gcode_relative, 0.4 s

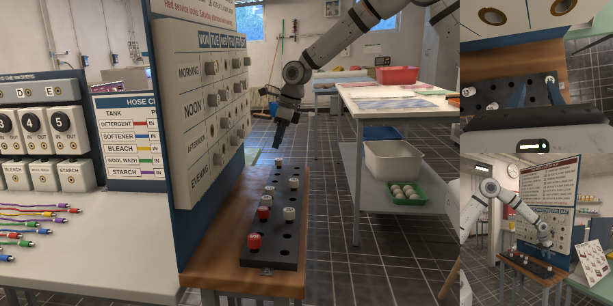R 644 -89 970, 30 1 -96, 7 -100 1, 44. Camera 400 917 1249, 36 -89 -28, -93 -36 -7

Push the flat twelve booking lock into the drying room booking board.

G91 G1 X5.4 Y-31.2 Z-28.4 A0.5 B13.4 C2.3 S43.9
